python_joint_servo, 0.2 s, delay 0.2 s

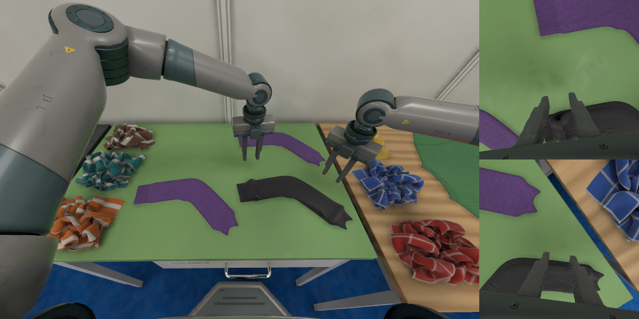R joints 92 61 -96 122 -91 86 -74, 502 -321 882, -1 0 -100, -71 -71 1, 37. L joints 107 6 -117 90 108 -66 84, 589 -43 882, -1 1 -100, 13 -99 -1, 37. Torso joints 648. Base. Head 0 48. Camera 135 -2 1371, 67 0 -75, 0 -100 0
right.servo_j([1.607, 1.056, -1.678, 2.125, -1.595, 1.502, -1.285])
right.gripper.move(0.037)
left.servo_j([1.860, 0.100, -2.038, 1.579, 1.884, -1.155, 1.473])
left.gripper.move(0.037)
torso.move(0.648)
base.move(0.000, 0.000, 0.000)
head.move(0.001, 0.838)

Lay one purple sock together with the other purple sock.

right.servo_j([1.604, 0.948, -1.680, 1.876, -1.582, 1.485, -1.405])
right.gripper.move(0.034)
left.servo_j([1.786, 0.061, -2.019, 1.277, 1.915, -1.230, 1.220])
